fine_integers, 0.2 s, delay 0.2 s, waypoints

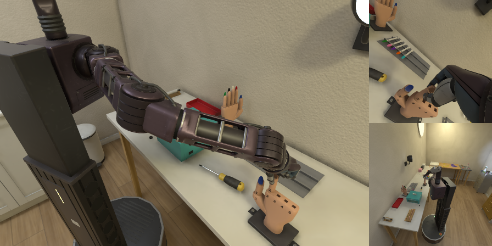R 55 -704 195, 3 -2 -100, 89 -45 4, 3, tips 12 29 104, 13 51 105, 6 37 54, -9 36 48, -19 35 44. Base. Camera -392 -681 644, 73 40 -56, 46 -89 -4
5478,-70429,19453,26451,16299,222,255,1217,2886,10404,1297,5097,10538,557,3705,5426,-851,3570,4840,-1852,3459,4388,0,0,0

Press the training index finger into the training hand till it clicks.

5517,-70418,18051,26466,16445,248,0,1884,6919,7862,2297,1072,7666,555,3750,5361,-853,3621,4768,-1839,3457,4316,-4,53,5
